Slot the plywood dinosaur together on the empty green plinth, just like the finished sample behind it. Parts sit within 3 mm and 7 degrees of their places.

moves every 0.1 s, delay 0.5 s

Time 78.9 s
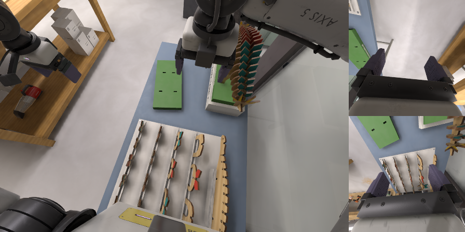C569 R516570302500600500597500478094e589538268 L406590315500600500403500522094e352556255

hold
R500499500 L500499500
R500497500e500497500 L500496500e500497500
R500493500e500493500 L500493500e500493500
R500489500e500489500 L500489500e500488500
R500486500e500485500 L500486500e500485500
R500483500e500482500 L500483500e500482500
R500480500e500480500 L500480500e500480500
R500477500e500479500 L500477500e500479500
R500473500e499477500 L500474500e501478501
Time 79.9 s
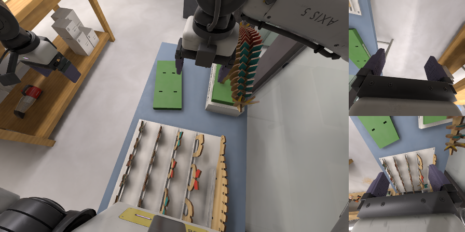C569 R516568302500600500597500478094e589536268 L406588315500600500403500522094e352554255

R500475500e499477500 L500475500e500478501
R500477500e500477500 L500477500e500477500
R500478500e500477500 L500478500e500477500
R500477500e500477500 L500477500e500477500
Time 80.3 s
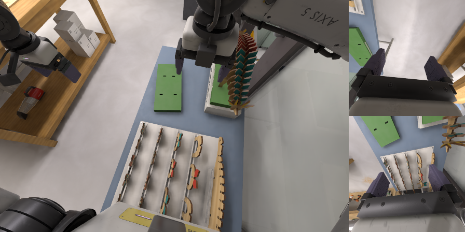C569 R517563305500600500597500477094e589531271 L407583319500600500403500523094e353549259

R500477500e500477500 L500477500e500477500
R500478500e500477500 L500478500e500477500
R500478500e500478500 L500478500e500477500
R500478500e500478500 L500478500e500478500
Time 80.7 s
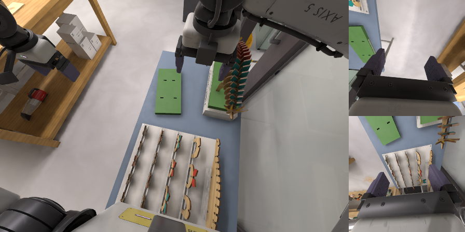C568 R515559305500600500597500477094e588529270 L405579319500600500403500523094e351547259

R500477500e500477500 L500477500e500478500
R500476500e500477500 L500477500e500477500
R500478500e500478500 L500478500e500477500
R500480500e500479500 L500479500e500478500
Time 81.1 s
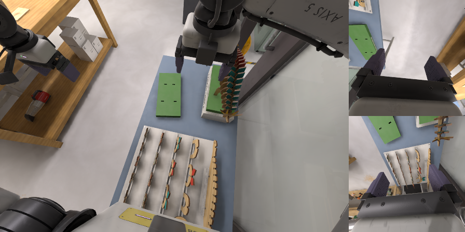C568 R517561306500600500597500476094e589529271 L407581321500600500403500524094e353547261

R500479500e500478500 L500478500e500479500
R500478500e500478500 L500478500e500479500
R500477500e500478500 L500478500e500478500
R500478500e500479500 L500479500e500478500
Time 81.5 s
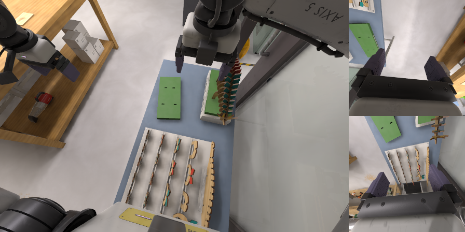C568 R516562306500600500597500476094e589531271 L407582321500600500403500524094e352549261

R500479500e500479500 L500479500e500479500
R500481500e500480500 L500480500e500480500
R500481500e500480500 L500481500e500480500
R500479500e500479500 L500479500e500480500
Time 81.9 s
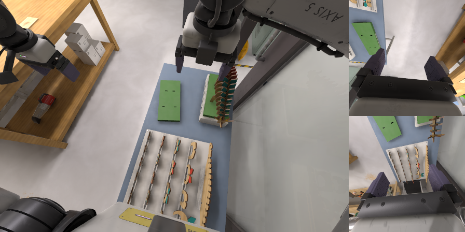C569 R517561306500600500597500477094e589529272 L407581321500600500403500523094e353548261

R500477500e500478500 L500478500e500479500
R500477500e500478500 L500478500e500478500
R500478500e500478500 L500478500e500478500
R500479500e500479500 L500478500e500478500
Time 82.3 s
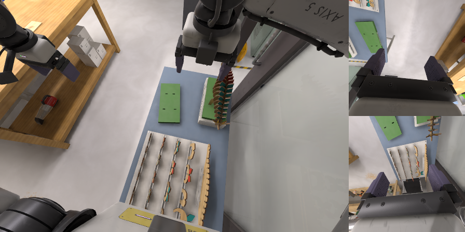C568 R517564302500600500597500476094e589533267 L407584318500600500403500525094e352551259

R500480500e500479500 L500479500e500479500
R500480500e500479500 L500480500e500479500
R500480500e500479500 L500480500e500479500
R500479500e500479500 L500479500e500479500
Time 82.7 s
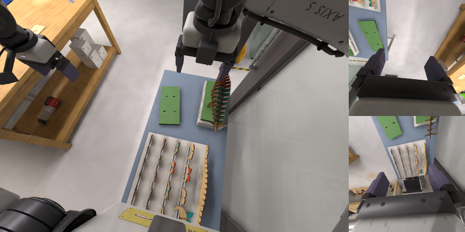C568 R519563305500600500597500478094e592531272 L409583319500600500403500522094e356550258

R500479500e500479500 L500479500e500479500
R500479500e500479500 L500480500e500479500
R500479500e500479500 L500479500e500479500
R500480500e500480500 L500479500e500479500
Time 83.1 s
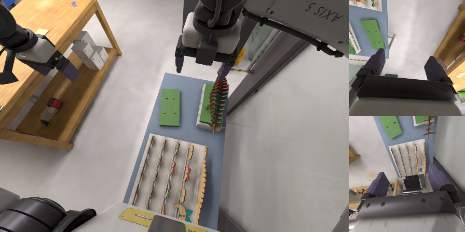C568 R516561308500600500597500476094e589529273 L407581323500600500403500524094e352547264

R500482500e500481500 L500481500e500480500
R500485500e501483501 L500485500e500482500
R500488500e501486501 L500489500e499485500
R500492500e501490500 L500493500e500490500
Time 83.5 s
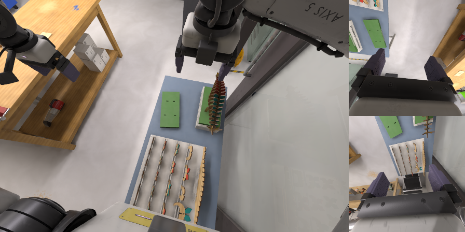C569 R517562306500600500597500476094e590529272 L408582321500600500403500524094e353548261

L500496500
L500498500
hold
hold
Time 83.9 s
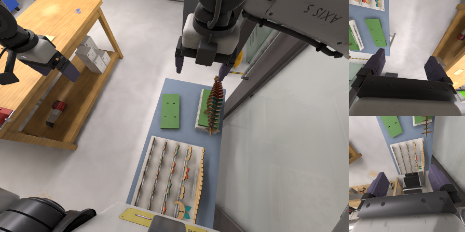C568 R516564305500600500597500477094e589532271 L407584319500600500403500523094e353550259

R500499500
hold
R500500500
R499503500500499501500
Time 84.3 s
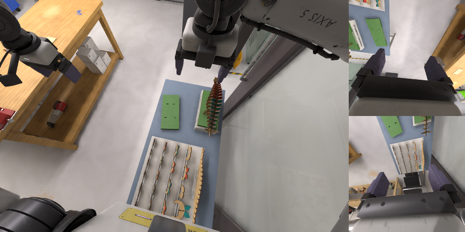C568 R518568301500600500597500476094e591536266 L409587316500600500403500524094e354554256

R498506500
R498508500499498501500e501511504
R497509500498497501500e500515506
R496511500498497502500e500516506
R496514499499497503500e501517505
R495516499499497503500e501522506
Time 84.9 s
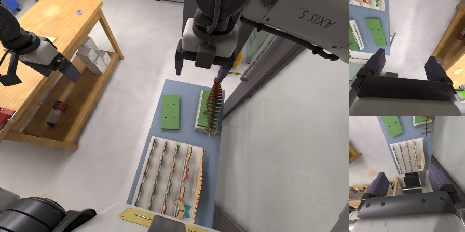C568 R518569301499600500597501477094e591536267 L409587316500600500403500524094e354554256

R495518499498496503500e501524506
R494520498498496504500e500525506
R494521498498495504500e501528505
R493522497498495505500e500531505
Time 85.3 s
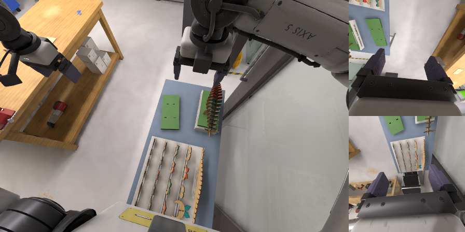C568 R517573301497600498598502481094e591541268 L409588316500600500403500524094e354554256

R492523496498495506500e501536504
R492525495498496506500e500538503
R491526495498496506500e499540501
R491527495498496507500e498540500
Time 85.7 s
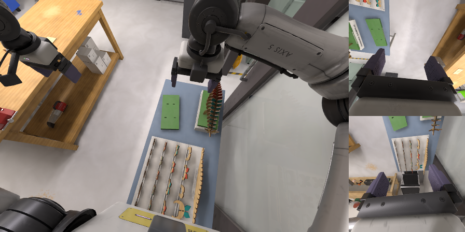C568 R514582300491599494599508487094e592554271 L409588316500600500403500524094e354554256

R491527494498496508500e499544497
R492528492498496509500e497546495
R492527491498497509500e497547492
R492528491498498509500e495548490
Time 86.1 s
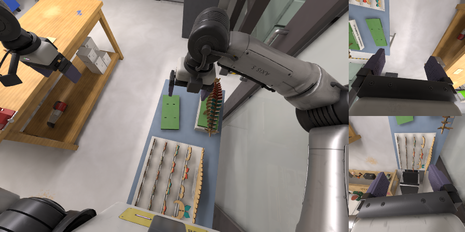C568 R511591299484598491599515493094e592566273 L409588316500600500403500524094e354554256

R492528490498499509500e494549487
R492529489498499509500e494550483
R493528489499500510500e494549479
R494528488499501510500e494548476
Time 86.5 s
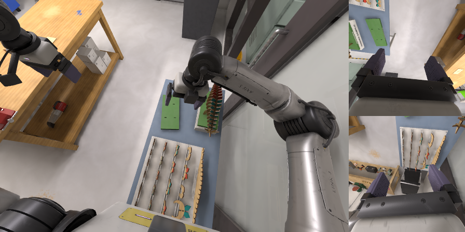C568 R508603296473595487596527498094e591584272 L409587316500600500403500524094e354554256

R495528487498502510500e492548472
R496529486498503509500e491548469
R497529486498504509500e490546465
R498529485498505509500e489544462
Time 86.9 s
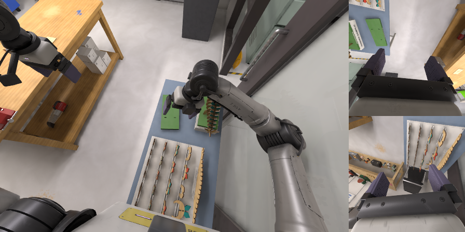C568 R504616291459590484591541498094e588610264 L409587316500600500403500524094e354554256

R499529484498506508500e488541459
R501529483497506507500e488538456
R503530482497507506500e487535453
R504530481497508505500e487532450
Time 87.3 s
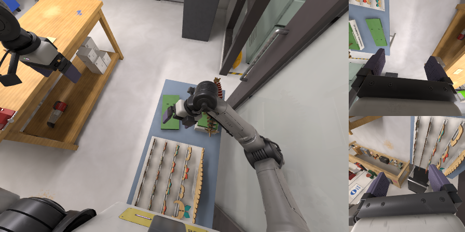C568 R502628285446583484584554493094e585630251 L409588316500600500403500524094e354554256

R506531479496509504500e487528448
R507530478496509503500e486524447
R508530477496510502500e486520445
R510530474496510501500e486517444
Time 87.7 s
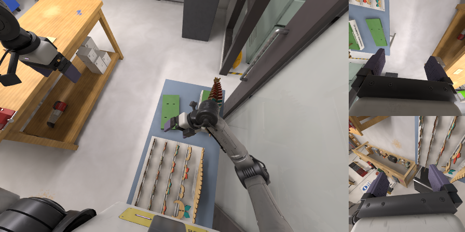C568 R502638279437576485577562485094e581643237 L409587316500600500403500524094e354554256

R511530472495510500500e486513444
R512530470495509499500e486509444
R513529469495509499500e486504445
R514528467494509497500e487500446
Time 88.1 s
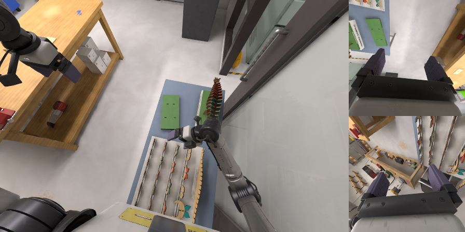C568 R505653269430571491570565470094e573657209 L409587316500600500403500524094e354554256

R514527465494509496500e487497448
R515525464493508495500e487494449
R516524462493508495500e487491451
R516521462493507495500e488488452
